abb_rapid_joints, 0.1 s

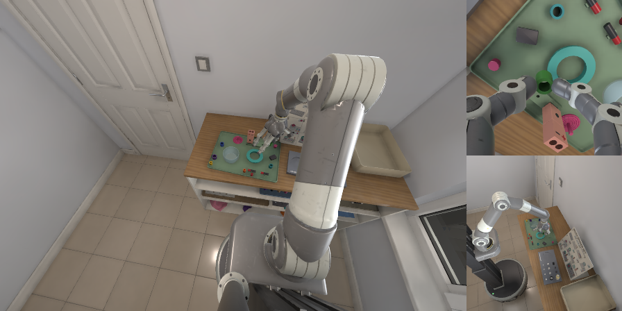R joints 1 34 3 101 -13 54 -142, 608 21 1023, -2 4 -100, -61 79 5, 16, tips 0 -20 176, 30 106 171, 0 19 178, -30 95 176. Torso joints 866. Base. Camera 11 166 1724, 56 7 -83, 13 -99 0
MoveAbsJ [1.2,34.0,2.7,101.3,-13.1,53.7,-141.6], vmax, fine, tool0;
g_MoveTo 15.8;
Set_thumb [0.0,-20.5,175.6];
Set_index [30.3,106.5,171.3];
Set_middle [0.0,18.6,177.8];
Set_ring [-30.3,95.2,176.0];
Set_torso [866.5];
Set_base [0.0,0.0,0.0];

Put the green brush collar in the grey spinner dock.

MoveAbsJ [4.8,32.8,1.0,103.9,-12.1,52.5,-140.2], vmax, fine, tool0;
g_MoveTo 1.0;
Set_thumb [0.0,-10.9,171.9];
Set_index [30.3,107.9,170.7];
Set_middle [0.0,4.0,172.3];
Set_ring [-30.3,94.7,176.2];
Set_base [0.1,0.0,0.0];
